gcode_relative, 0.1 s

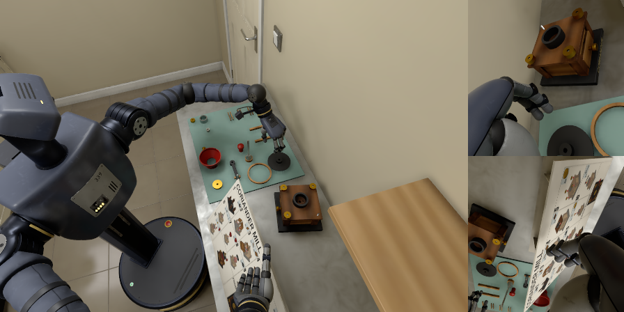R 623 9 375, -24 94 -24, 1 -25 -97, 96, tips 15 -12 123, 21 106 124, 4 106 125, -13 107 122, -28 104 102. L 474 493 164, 1 0 -100, -89 45 -1, 53, tips 15 -13 124, 24 -81 125, 6 -80 125, -10 -40 66, -22 -40 59. Base. Camera 660 -136 1019, -29 50 -82, 91 41 -7

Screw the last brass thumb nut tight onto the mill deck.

T2 G91 G1 X-15.6 Y10.4 Z-1.2 A-0.1 B0.2 C7.3 S52.9
